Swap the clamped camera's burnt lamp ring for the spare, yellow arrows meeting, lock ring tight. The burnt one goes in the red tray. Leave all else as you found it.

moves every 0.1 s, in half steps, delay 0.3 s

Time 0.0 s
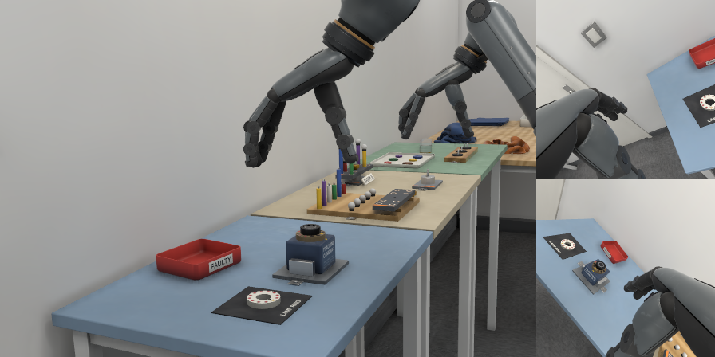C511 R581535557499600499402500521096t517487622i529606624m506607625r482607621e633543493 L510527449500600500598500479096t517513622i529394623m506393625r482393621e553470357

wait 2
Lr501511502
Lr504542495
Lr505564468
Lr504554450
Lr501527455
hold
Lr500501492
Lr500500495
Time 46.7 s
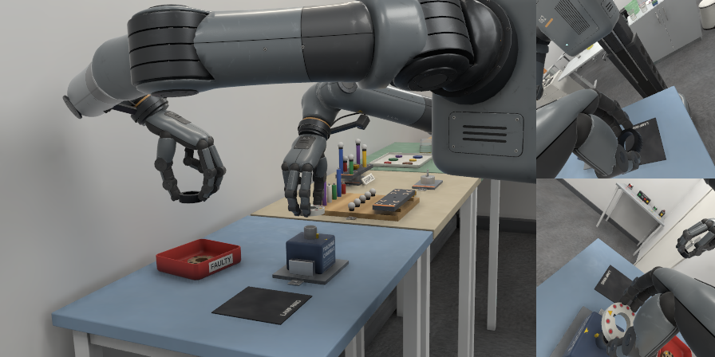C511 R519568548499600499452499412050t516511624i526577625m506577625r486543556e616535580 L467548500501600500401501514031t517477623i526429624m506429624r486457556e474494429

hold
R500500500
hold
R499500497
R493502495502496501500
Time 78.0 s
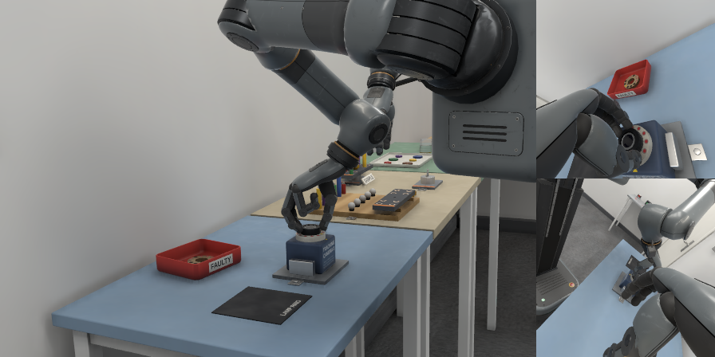C511 R562547604499600499455499411073t516502624i528591625m506591625r487540566e645516585 L518577548499600500599502489031t519476623i526428624m506429624r486457556e497481492

L500498500500568500500
L502498501501540498500t499478494i499512498m500509497
Lt499475492i499513497m500511496
Lt498474492i499514497
hold
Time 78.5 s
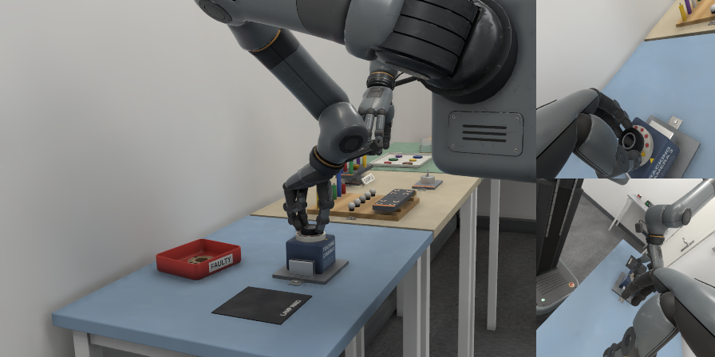C511 R562547603499600499455499411073t516502624i528591625m506591625r487540566e645516585 L517577548499600501562502422031t519476623i526427624m506430624r486457556e489471479

Lt498481494i499511497m500509497
Lt499493498i500504499m500503499
L503496503t500501500i500499500m500499500
Lt500501500
L504496502t500501500i500498500m500498500
L503494499t500501500i500497500m500498500
L501492498t500506500i501494500m500494500r500501502
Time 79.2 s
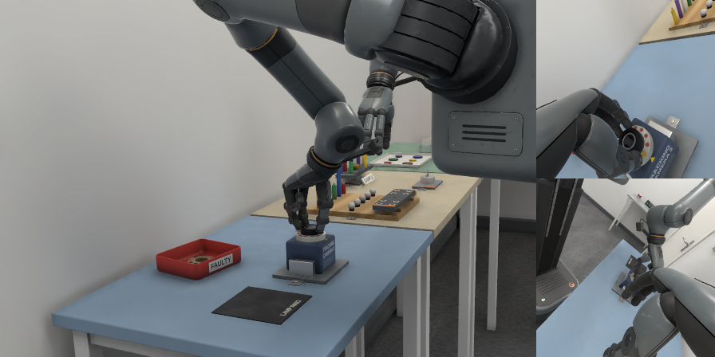C511 R562547604499600499455499411073t516502624i528591625m506591625r487540566e645516585 L517577548499600501561502421035t519478623i526427624m506428624r486457556e488471478

L500478500t499512500i501489500m500488500r500501505
L499460497t499516500i501485500m500484500r500500506
L495438482t498518500i502483500m500483500r500501505
L491424466t499518500i502482500m500483500r500501505
L485418444t499519499i501487500m500482500r500501504
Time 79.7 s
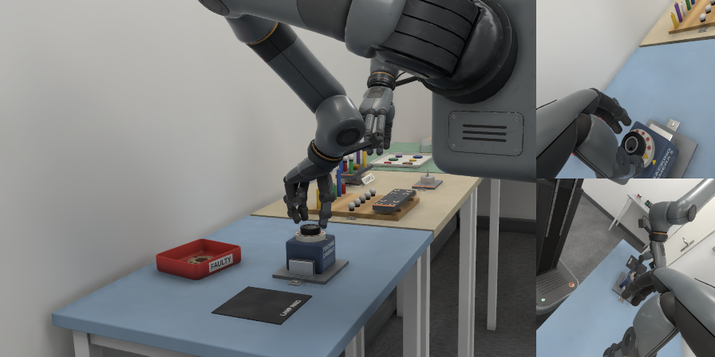C511 R562547604499600499455499411073t516502624i528591625m506591625r487540566e645516585 L518571548499600502561502421056t518488623i527415625m506416624r487458560e488467476

L480418424r500501503
L479426421i500496499
L481438429i500497499r500500501
L485454444
L491470461
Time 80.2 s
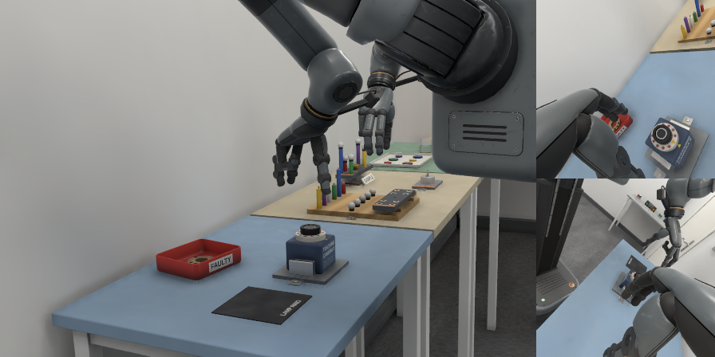C511 R562547604499600499455499411073t516502624i528591625m506591625r487540566e645516585 L514552535499600502561502421096t517512622i529397624m506394625r487460566e486455458

L495486481
L498496495
hold
hold
hold
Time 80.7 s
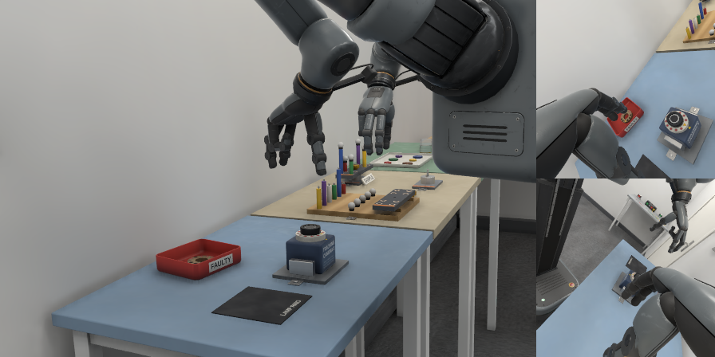C511 R562547604499600499455499411073t516502624i528591625m506591625r487540566e645516585 L512543523500600502561502421096t517513622i529394623m506393625r487460567e486451437

L501500498
hold
hold
hold
hold
hold
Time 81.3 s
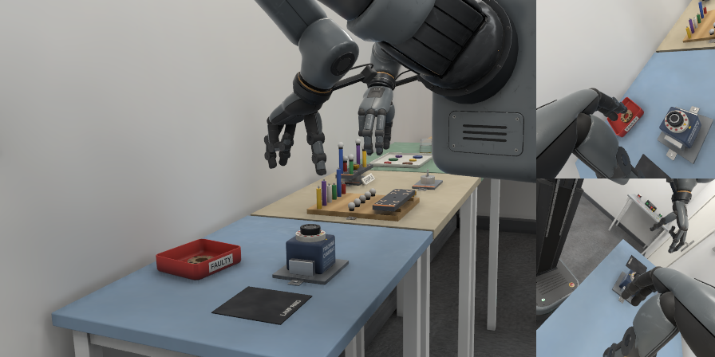C511 R562547604499600499455499411073t516502624i528591625m506591625r487540566e645516585 L512543523500600502561502421096t517513622i529394623m506393625r487460567e486451437

hold
hold
hold
hold
hold
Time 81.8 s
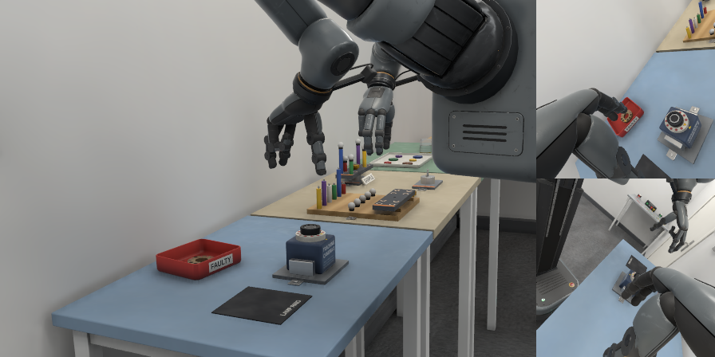C511 R562547604499600499455499411073t516502624i528591625m506591625r487540566e645516585 L512543523500600502561502421096t517513622i529394623m506393625r487460567e486451437

hold
hold
hold
hold
hold
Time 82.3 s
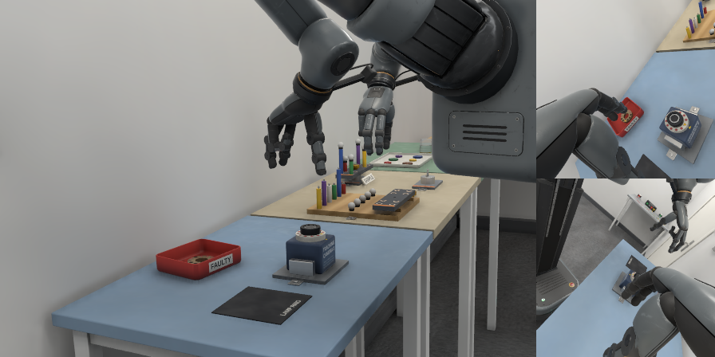C511 R562547604499600499455499411073t516502624i528591625m506591625r487540566e645516585 L512543523500600502561502421096t517513622i529394623m506393625r487460567e486451437

done
